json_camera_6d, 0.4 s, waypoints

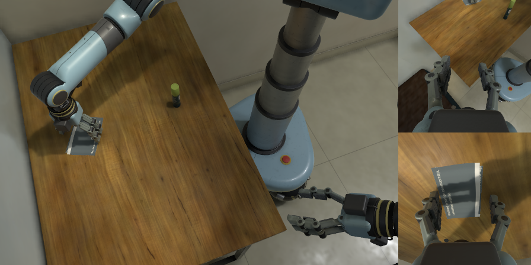R -347 2 1018, 1 45 89, -99 -10 6, 90. L 206 155 713, -75 3 66, 41 -76 50, 56. Camera 1670, 0 -46 -89
{"right": {"position": [-0.347, 0.002, 1.018], "rotation": [-0.116, 0.887, -0.446, -0.993, -0.101, 0.058], "gripper": 0.090}, "left": {"position": [0.206, 0.155, 0.713], "rotation": [-0.521, -0.645, -0.559, 0.411, -0.763, 0.498], "gripper": 0.056}}

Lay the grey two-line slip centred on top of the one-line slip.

{"right": {"position": [-0.347, -0.007, 1.003], "rotation": [-0.116, 0.887, -0.447, -0.993, -0.101, 0.058], "gripper": 0.089}, "left": {"position": [0.206, 0.155, 0.713], "rotation": [-0.521, -0.645, -0.559, 0.411, -0.763, 0.498], "gripper": 0.056}}
